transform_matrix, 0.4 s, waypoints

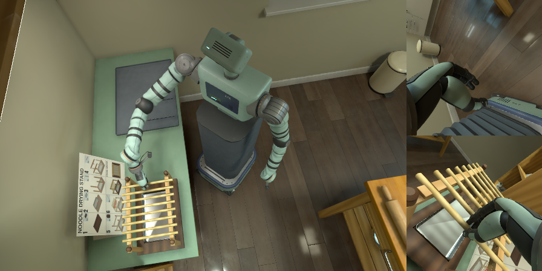R 588 -98 1043, -1 1 -100, 64 77 0, 9, tips 13 27 105, 18 48 107, 3 47 106. L 40 354 555, 5 -40 -91, 79 -55 28, 30, tips 13 -18 104, 17 -61 105, 3 -60 105. Base. Camera 620 382 2300, -30 -29 -91, -60 80 -6
right matrix: -0.772 0.636 -0.007 0.588 0.636 0.772 0.011 -0.098 0.013 0.004 -1.000 1.043; gripper: 0.009; thumb: 0.013 0.027 0.105; index: 0.018 0.048 0.107; middle: 0.003 0.047 0.106
left matrix: 0.613 0.789 0.049 0.040 0.736 -0.546 -0.401 0.354 -0.289 0.282 -0.915 0.555; gripper: 0.030; thumb: 0.013 -0.018 0.104; index: 0.017 -0.061 0.105; middle: 0.003 -0.060 0.105
base: 0.000 0.000 0.000

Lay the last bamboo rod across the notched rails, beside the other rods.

right matrix: -0.772 0.636 -0.007 0.589 0.636 0.772 0.011 -0.098 0.012 0.004 -1.000 1.052; gripper: 0.021; thumb: 0.013 0.019 0.105; index: 0.018 0.059 0.106; middle: 0.003 0.056 0.105
left matrix: 0.612 0.789 0.049 0.040 0.736 -0.546 -0.401 0.354 -0.289 0.282 -0.915 0.555
